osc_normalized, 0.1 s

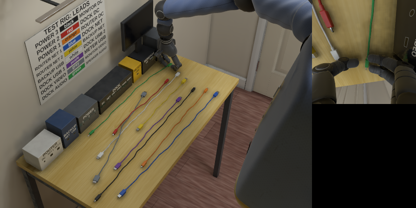R 852 -656 10, -1 -19 -98, 97 -25 4, 22, tips 0 -24 159, 15 18 159, -15 24 160. Base. Camera -13 810 1370, 39 -61 -69, -84 -55 0

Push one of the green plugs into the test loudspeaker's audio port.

[0.000, 0.000, 0.000, 0.000, 0.000, 0.000, 0.64, 0.000, 0.000, 0.000, 0.000, 0.000, 0.000, 0.000, 0.000, 0.000, 0.000, 0.000, 0.000]
